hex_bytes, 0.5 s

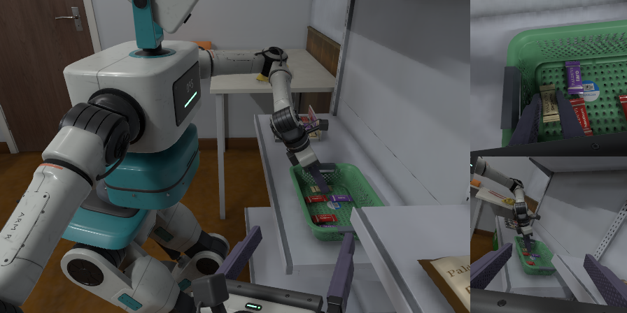R 90 338 346, 45 7 89, 87 -27 -41, 128. L 263 566 812, 51 86 5, 10 0 -99, 27. Base. Camera 589, 0 50 87, 100 1 0

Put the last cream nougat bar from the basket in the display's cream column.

8008008008008008000008A27F46F37D6803847D39800800800
